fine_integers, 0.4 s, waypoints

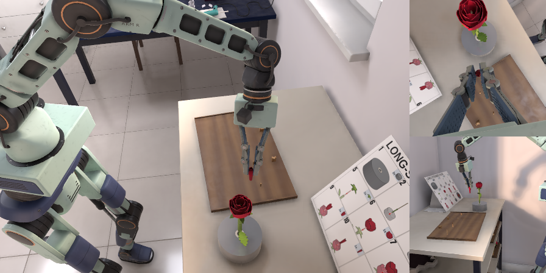R 600 50 1012, 0 -37 -93, -100 -1 0, 11. Base. Camera 624 -424 1629, -19 66 -73, 98 20 -8
59970,4968,101228,20288,-20044,3834,1084,0,0,0

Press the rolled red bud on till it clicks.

58098,-3272,108870,20086,-20064,3877,652,-16,-7,0
